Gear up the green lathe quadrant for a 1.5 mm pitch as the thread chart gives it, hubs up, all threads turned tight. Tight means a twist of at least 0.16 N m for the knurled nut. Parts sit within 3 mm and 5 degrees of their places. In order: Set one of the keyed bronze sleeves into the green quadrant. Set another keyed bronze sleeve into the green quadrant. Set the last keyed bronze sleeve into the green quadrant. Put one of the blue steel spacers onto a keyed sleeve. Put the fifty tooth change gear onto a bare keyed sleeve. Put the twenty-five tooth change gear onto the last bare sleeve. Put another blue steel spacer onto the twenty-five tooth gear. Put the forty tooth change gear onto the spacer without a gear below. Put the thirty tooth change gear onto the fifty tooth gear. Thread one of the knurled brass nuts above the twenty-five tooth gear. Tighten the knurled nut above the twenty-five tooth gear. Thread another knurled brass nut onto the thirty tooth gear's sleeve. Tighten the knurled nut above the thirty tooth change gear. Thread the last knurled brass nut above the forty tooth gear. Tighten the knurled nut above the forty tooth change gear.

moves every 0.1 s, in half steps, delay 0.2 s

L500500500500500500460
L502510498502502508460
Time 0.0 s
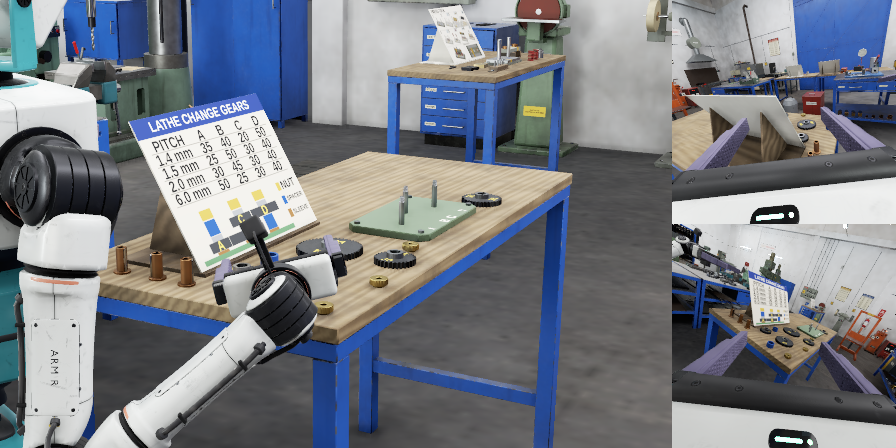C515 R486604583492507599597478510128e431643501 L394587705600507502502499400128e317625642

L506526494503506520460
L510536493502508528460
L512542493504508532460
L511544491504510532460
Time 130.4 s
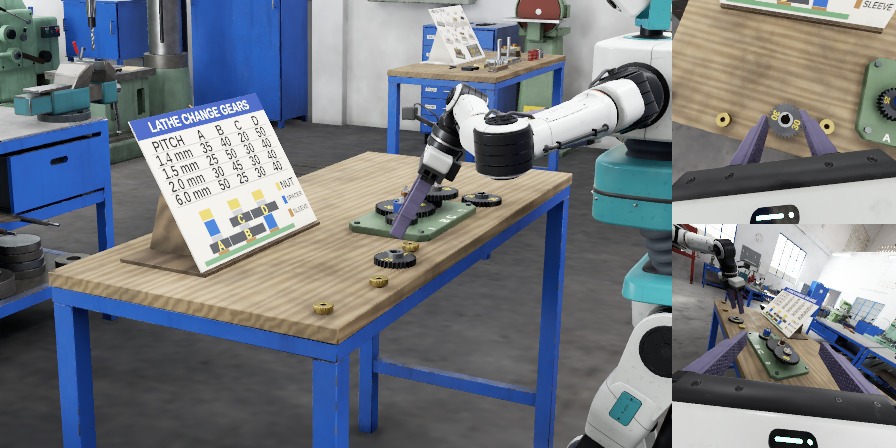C515 R604604817411507455455478587128e701643798 L531635716455589504510500599056e567578638

L494534500
L496526502
L498514500
L500504500
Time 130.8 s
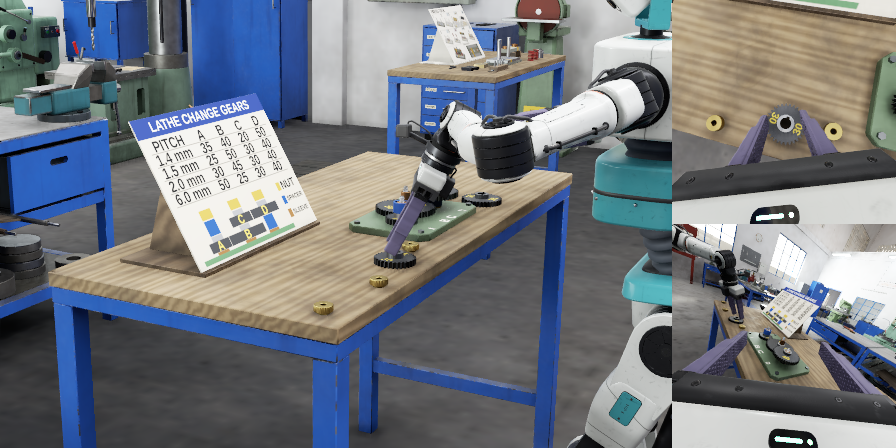C515 R604604817411507455455478587128e701643798 L529642716455589504510500599056e567580638

hold
L500500500500500500460
L500500500500500500460
L500500500500500500460
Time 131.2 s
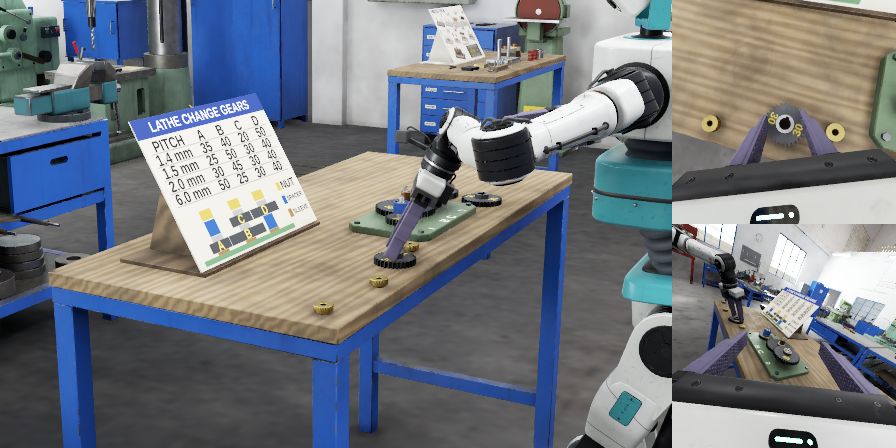C515 R604604817411507455455478587128e701643798 L529643716455589504510500599056e568580638

L500500500500500500460
L500500498500500500468
hold
L500498500
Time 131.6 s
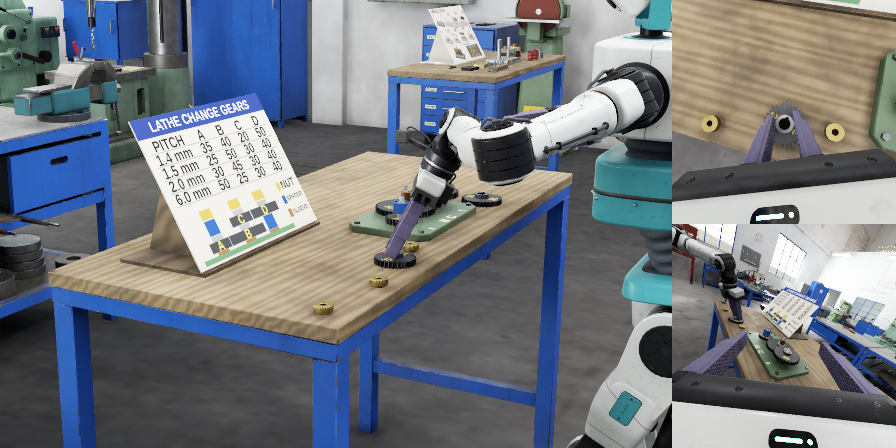C515 R604604817411507455455478587128e701643798 L529643716455589505510500599032e568580638

L500482500
L500462500
L498438502
L500424500
L500432500500500502500
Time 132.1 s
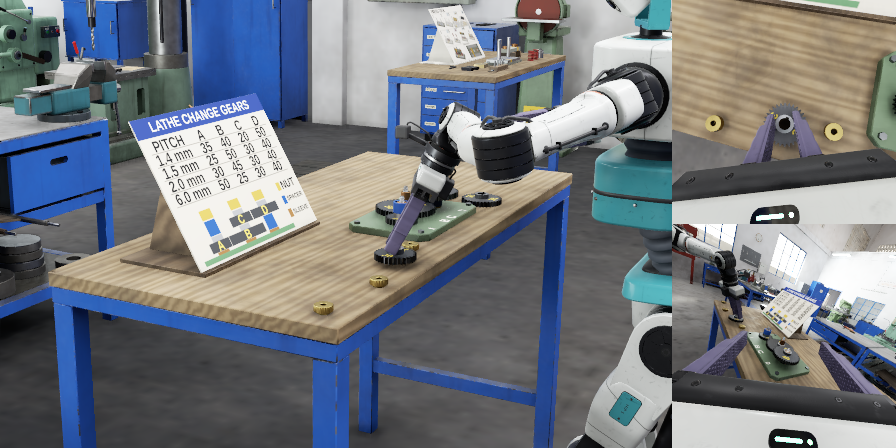C515 R604604817411507455455478587128e701643798 L529638716456590504510500599032e567578638

L500454500
L500476502
hold
hold
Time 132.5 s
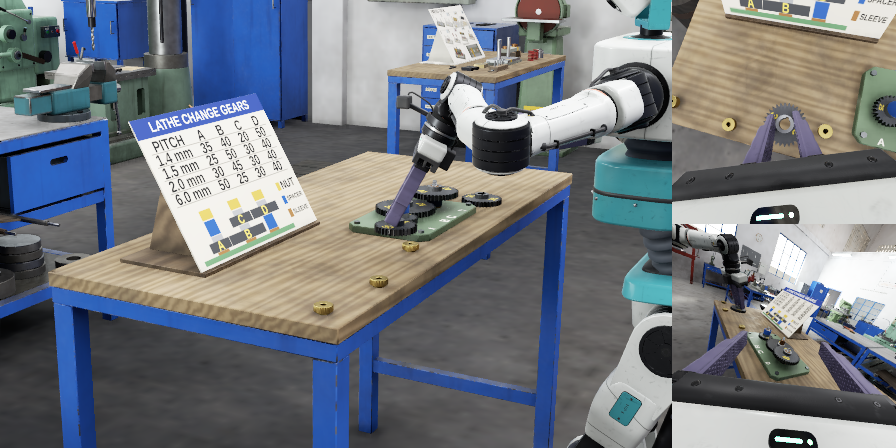C515 R604604817411507455455478587128e701643798 L529626716455589504510500599032e566576639

hold
L503496518500504500500
L506492538500508500500
L508490565500512500500
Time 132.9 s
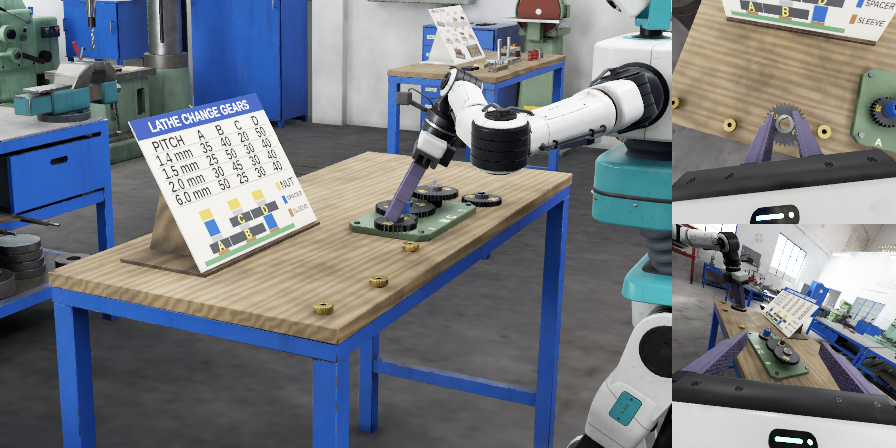C515 R604604817411507455455478587128e701643798 L529626717455589505511500599032e565576640

L509488585500516500500e456510569
L510486597502518500500e455504579
L512484601502520502500
L514486603502520500500
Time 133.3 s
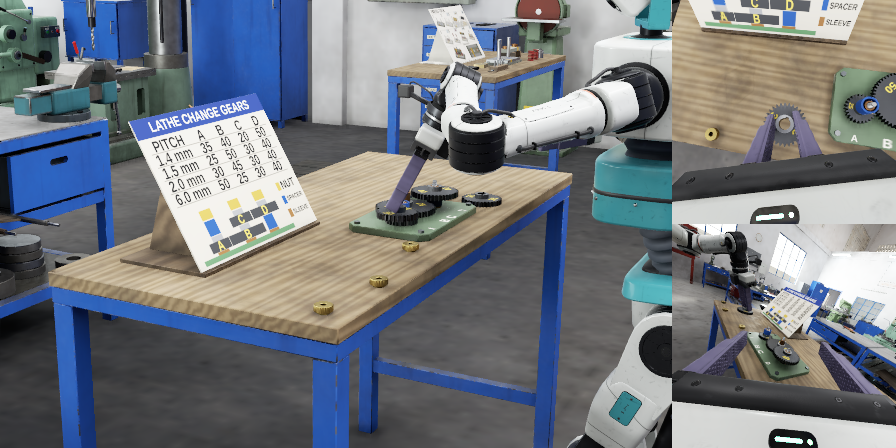C515 R604604817411507455455478587128e701643798 L531624734456589510522500598032e557578654

L514484603502520500500
L514484601500520500500
L512484601502520502500
L512484601502520502500
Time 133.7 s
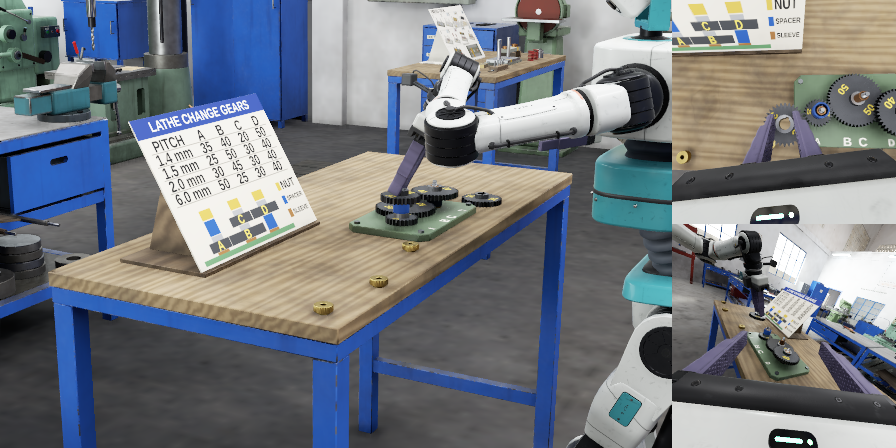C515 R604604817411507455455478587128e701643798 L533621757459590516537500593032e550580674

L514484601502520500500
L514486601502520500500
L512486599502520500500
L512492591502518500500
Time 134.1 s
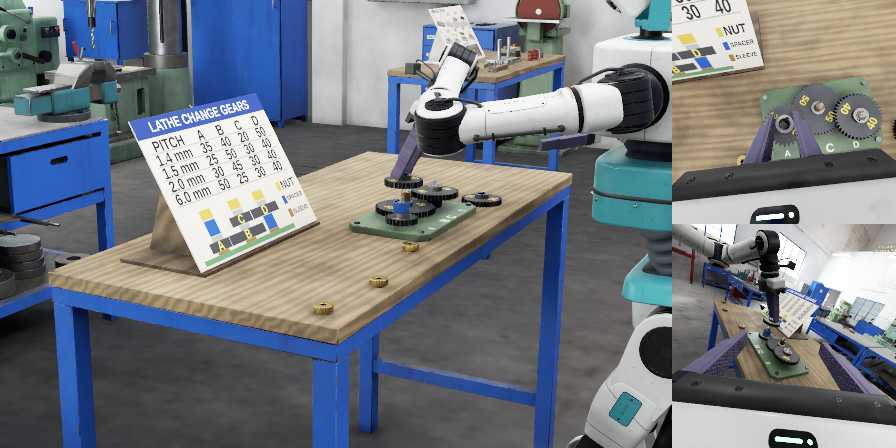C515 R604604817411507455455478587128e701643798 L536618779461589523550500587032e548578693

L511502575502514500500
L505520544502508500500
L501536514
L500538500
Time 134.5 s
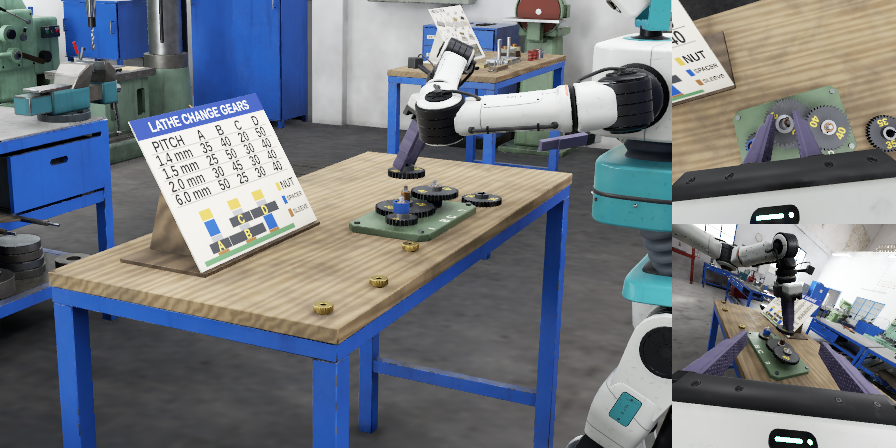C515 R604604817411507455455478587128e701643798 L538620795464589527559500581031e550578705

L500528498
L500514498
hold
hold
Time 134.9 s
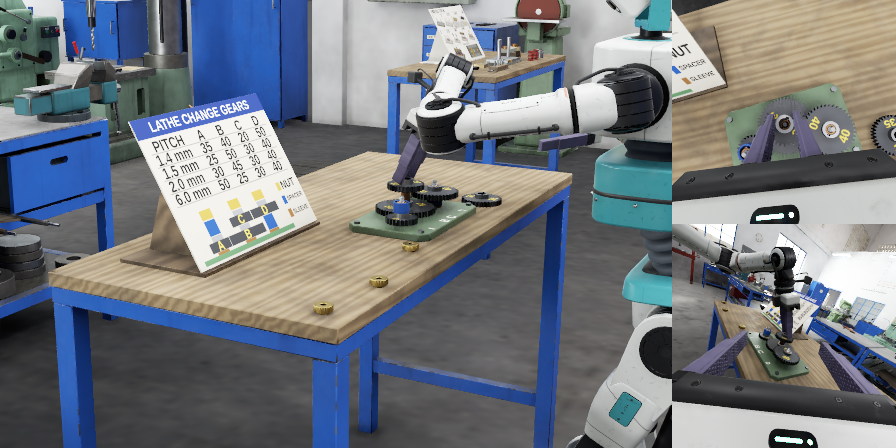C515 R604604817411507455455478587128e701643798 L538626795464589527559499581031e551582704

L502502500
L502508500498502502500
L502510500498504502500
L500506500500508500500
L500504500500512500500
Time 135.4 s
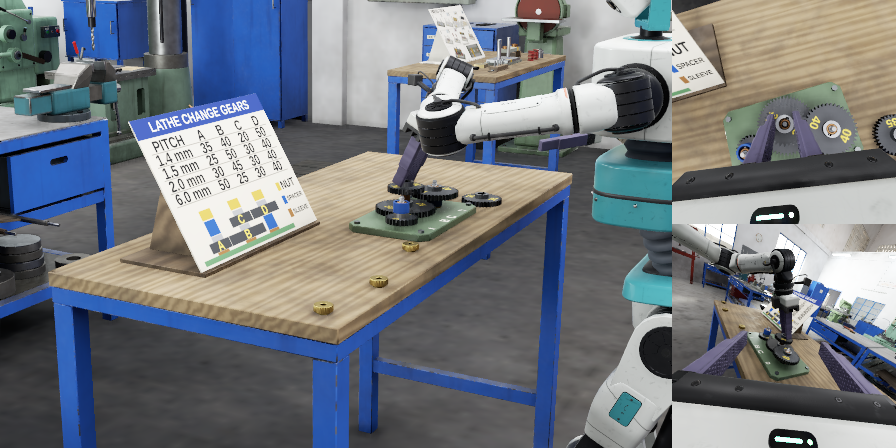C515 R604604817411507455455478587128e701643798 L538628795464589527560500580031e551582704

L502500500500514500500
L502498500500510500500
hold
hold
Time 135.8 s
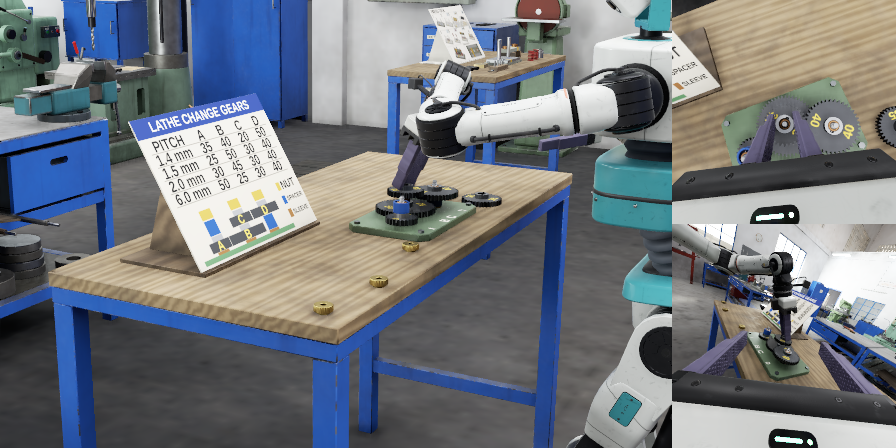C515 R604604817411507455455478587128e701643798 L538629795466589530566500575031e550583702

L502500500
L502504500
L502508500
L502512500
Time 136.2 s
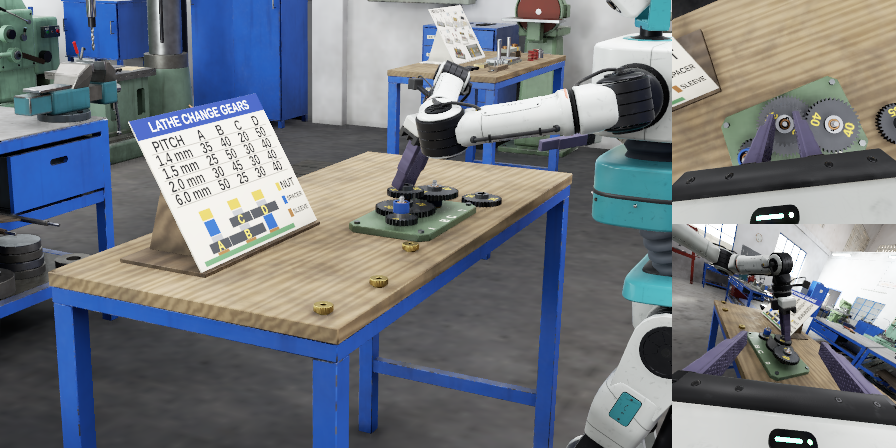C515 R604604817411507455455478587128e701643798 L538630795466589530567500574031e550583702

L502514500
L502512500
L502506500
hold
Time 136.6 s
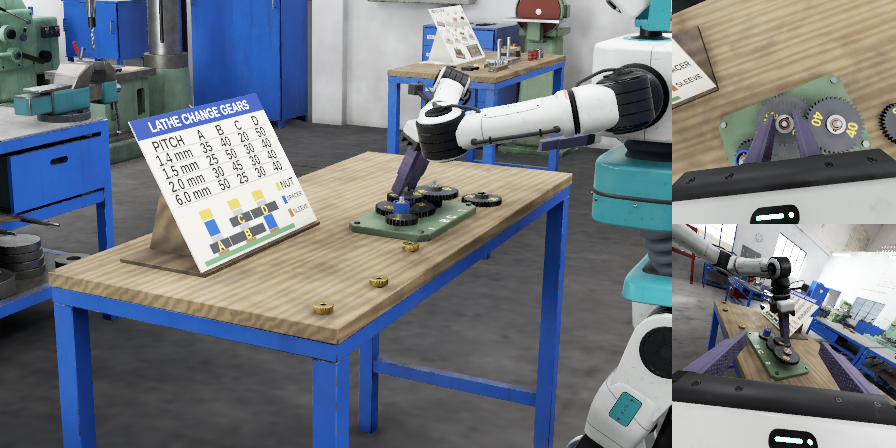C515 R604604817411507455455478587128e701643798 L538633795466589530567500574031e551585702

hold
hold
L502500500500498500525
hold
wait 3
